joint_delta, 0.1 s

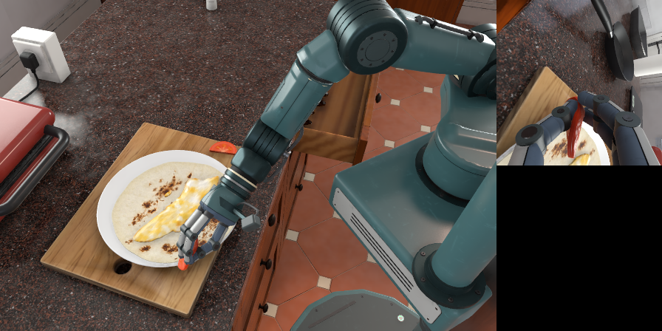R joints 45 -118 61 92 125 41 -133, 189 425 98, -32 80 -51, 17 57 80, 0, tips 0 -7 124, 10 5 124, -10 6 125. Torso joints 799. Camera -166 502 720, 58 -31 -75, -47 -89 0

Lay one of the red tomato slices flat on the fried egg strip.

R467598510475409519544500t500504499i500497498m500495498
